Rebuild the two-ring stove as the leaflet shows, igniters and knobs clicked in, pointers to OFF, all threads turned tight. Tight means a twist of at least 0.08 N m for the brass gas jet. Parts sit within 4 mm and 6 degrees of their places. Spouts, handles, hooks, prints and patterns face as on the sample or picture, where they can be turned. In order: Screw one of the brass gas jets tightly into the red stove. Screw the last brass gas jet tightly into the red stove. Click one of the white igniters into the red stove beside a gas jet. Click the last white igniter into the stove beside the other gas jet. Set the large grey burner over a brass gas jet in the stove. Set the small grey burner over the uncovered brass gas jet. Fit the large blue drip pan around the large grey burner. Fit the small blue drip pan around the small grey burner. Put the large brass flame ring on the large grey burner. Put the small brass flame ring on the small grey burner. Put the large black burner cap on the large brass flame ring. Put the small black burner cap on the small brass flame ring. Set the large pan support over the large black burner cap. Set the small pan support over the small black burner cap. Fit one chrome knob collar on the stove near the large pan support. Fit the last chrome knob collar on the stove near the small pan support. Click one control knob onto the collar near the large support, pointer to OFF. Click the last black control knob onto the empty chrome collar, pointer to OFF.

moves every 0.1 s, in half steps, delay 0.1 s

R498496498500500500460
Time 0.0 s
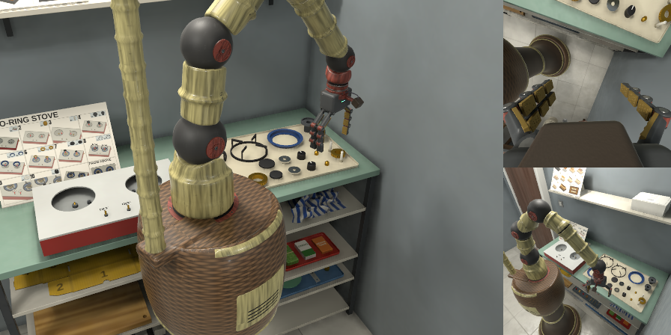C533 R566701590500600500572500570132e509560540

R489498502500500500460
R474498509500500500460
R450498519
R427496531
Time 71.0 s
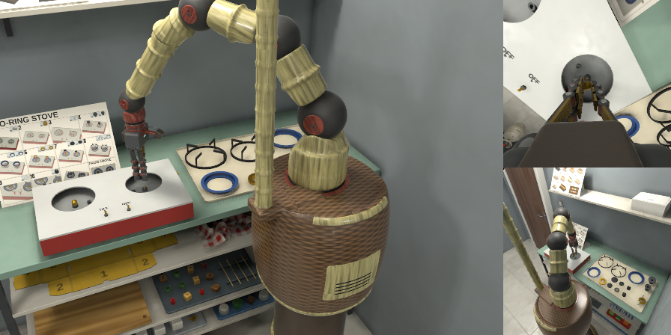C533 R408743607500600500517500599015e470594575

hold
hold
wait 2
R504512499
R504526499
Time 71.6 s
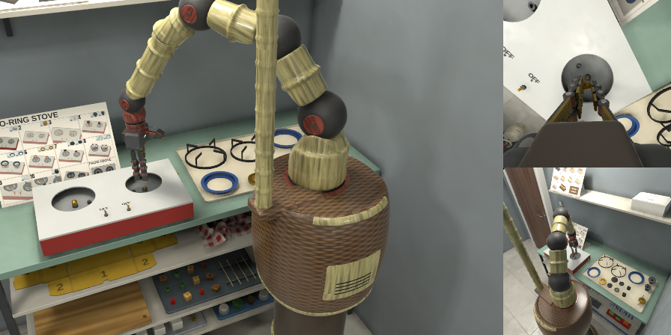C533 R408743607500600500517500599015e470594575

R504532499
R502524502
R504518499
R504514499
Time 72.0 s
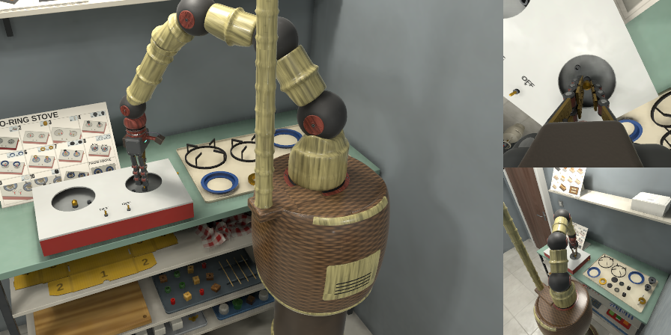C533 R408748607500600500517500599015e468598576

R504508497
R504506497
hold
R504502497
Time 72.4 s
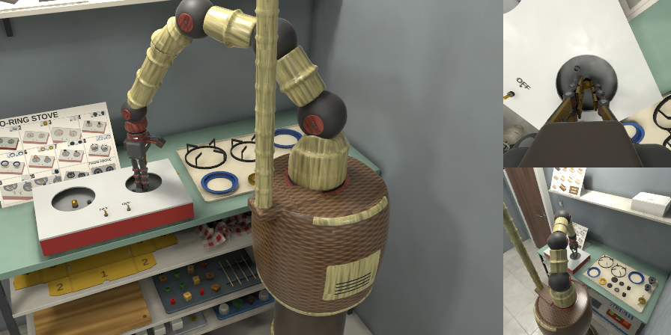C533 R408752607500600501517500599015e467600576

hold
hold
R504496497498522500500
R504496497498548500500
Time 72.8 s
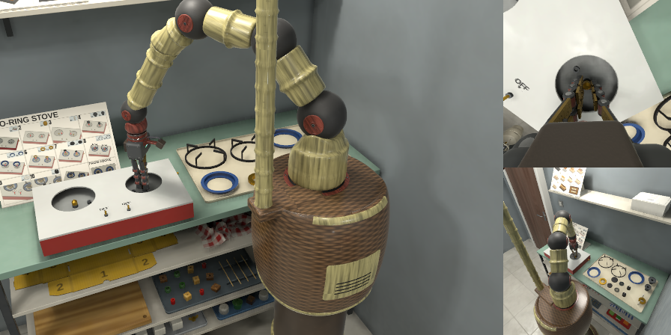C533 R408752607500600501517499598015e467600576

R504496497498578500500
R504496497500596500500
R504496497500606500500
R504496497498608500500
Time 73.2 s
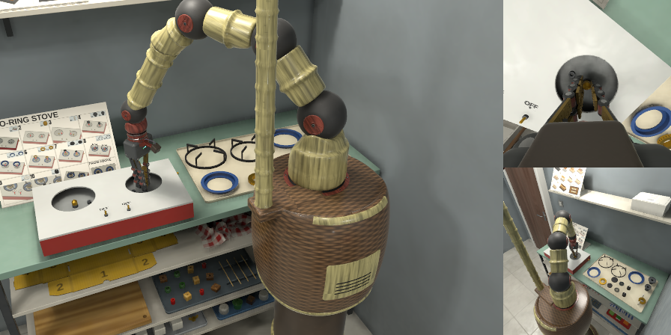C533 R408752607500600501553499585015e467600576

R504496497498610500500
R504496497500610500500
R502496498500608500500
R502496498500608500500
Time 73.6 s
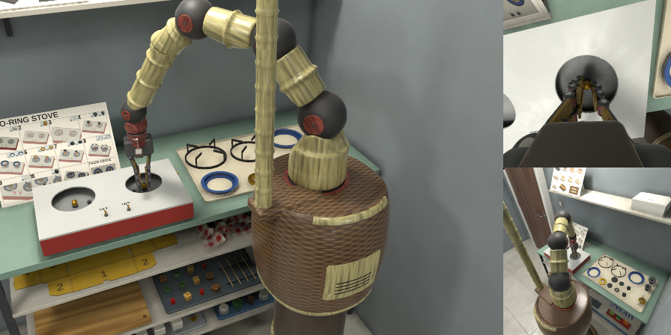C533 R409752607500600500599500517015e467601577

R502496500500608500500
R502496500500608500500
R502496500502608500500
R502496500502608500500
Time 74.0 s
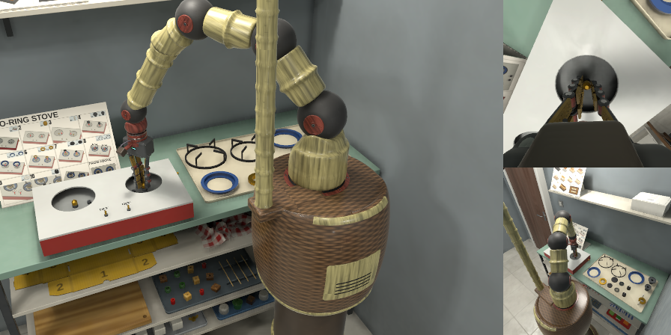C533 R409752607500600500584500445015e467601577

R502496500502608500500
R504496499502606502500
R504496499502594500500
R504496499502576500500
